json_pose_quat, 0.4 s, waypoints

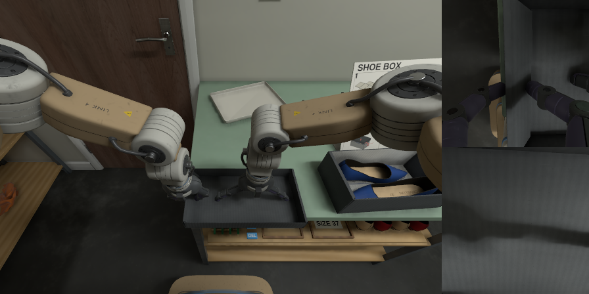R 368 -92 795, 1 -1 -100, 1 -100 1, 126, tips 0 -102 126, 0 103 128. L 362 90 825, 17 -4 -98, 3 -100 5, 20, tips 0 20 145, 0 -17 145. Base. Head 0 50. Camera 98 0 1372, 64 0 -77, 0 -100 0
{"right": {"position": [0.368, -0.092, 0.795], "rotation": [0.003, 1.000, 0.003, 0.003], "gripper": 0.126, "thumb": [0.000, -0.102, 0.126], "index": [0.000, 0.103, 0.128]}, "left": {"position": [0.362, 0.090, 0.825], "rotation": [0.022, 0.996, 0.015, 0.087], "gripper": 0.020, "thumb": [0.000, 0.020, 0.145], "index": [0.000, -0.017, 0.145]}, "base": [0.000, 0.000, 0.000], "head": [0.001, 0.871]}

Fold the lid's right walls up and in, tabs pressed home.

{"right": {"position": [0.365, -0.093, 0.788], "rotation": [0.008, 1.000, 0.010, 0.000], "thumb": [0.000, -0.099, 0.129], "index": [0.000, 0.096, 0.133]}, "left": {"position": [0.362, 0.093, 0.821], "rotation": [0.006, 0.996, 0.011, 0.086], "gripper": 0.001, "thumb": [0.000, 0.015, 0.144], "index": [0.000, -0.010, 0.143]}}
